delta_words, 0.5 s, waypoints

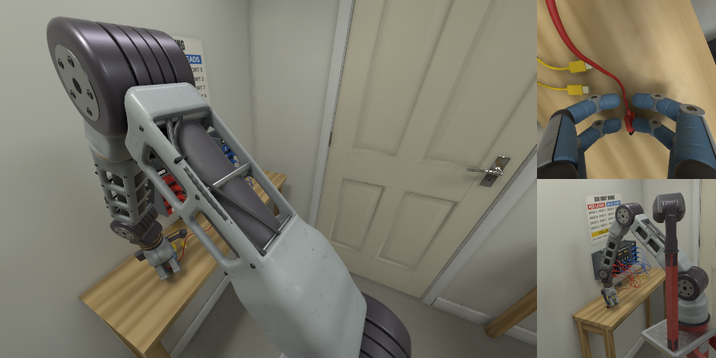R -329 581 404, 2 98 18, 58 14 -80, 14, tips 18 -15 131, 18 15 130, -18 15 131, -18 -15 130. Base. Camera 1414, 0 51 86, 100 0 0

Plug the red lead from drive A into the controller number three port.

R left 7 up 1 away 6 open 1t500499500i500500500m500500500r500500500 B500500500
